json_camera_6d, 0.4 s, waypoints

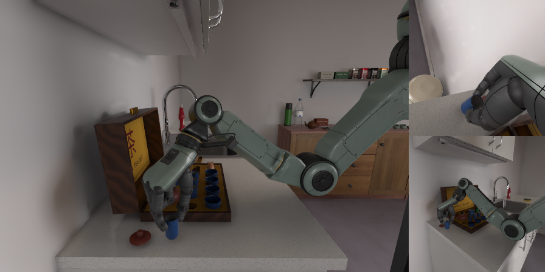R -74 187 475, 0 97 23, -73 16 -67, 11, tips 20 35 148, 21 77 150, 8 52 78, -13 50 70. Base. Camera 354, 0 -97 -23
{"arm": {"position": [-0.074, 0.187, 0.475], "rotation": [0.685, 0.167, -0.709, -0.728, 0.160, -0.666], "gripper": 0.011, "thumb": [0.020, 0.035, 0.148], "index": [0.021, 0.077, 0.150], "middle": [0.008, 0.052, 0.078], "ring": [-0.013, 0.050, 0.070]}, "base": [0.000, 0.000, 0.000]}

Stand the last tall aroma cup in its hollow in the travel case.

{"arm": {"position": [-0.049, 0.140, 0.536], "rotation": [0.694, 0.171, -0.699, -0.720, 0.157, -0.676], "gripper": 0.000, "thumb": [0.021, 0.047, 0.145], "index": [0.023, 0.065, 0.147], "middle": [0.008, 0.053, 0.077], "ring": [-0.013, 0.051, 0.068]}, "base": [0.000, 0.000, 0.000]}
